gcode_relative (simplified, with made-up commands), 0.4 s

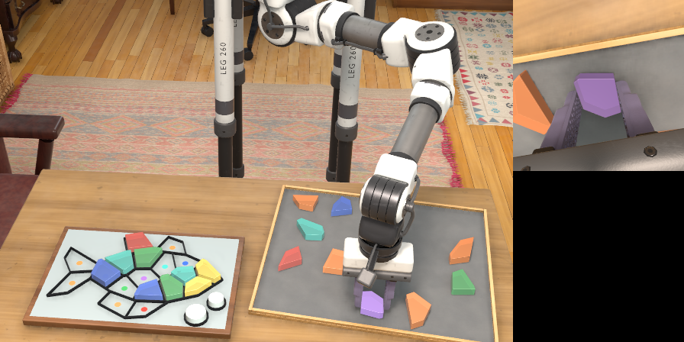R 810 167 28, -1 1 -100, -8 -100 -1, 38. Base. Camera 1680 18 946, -80 -5 -60, -6 100 0

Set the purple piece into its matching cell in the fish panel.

G91 G1 X-1.7 Y-17.6 Z32.4 A0.0 B-0.1 C2.4 S27.7
